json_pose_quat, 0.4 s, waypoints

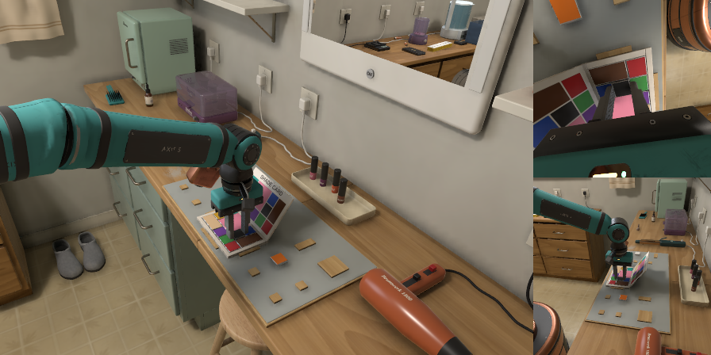R 626 268 33, 0 0 -100, -98 -19 0, 28. Base. Camera 393 -461 663, 32 78 -53, 93 -37 3
{"arm": {"position": [0.626, 0.268, 0.033], "rotation": [0.000, -0.771, 0.637, 0.001], "gripper": 0.028}, "base": [0.000, 0.000, 0.000]}

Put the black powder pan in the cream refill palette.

{"arm": {"position": [0.626, 0.269, 0.033], "gripper": 0.043}}
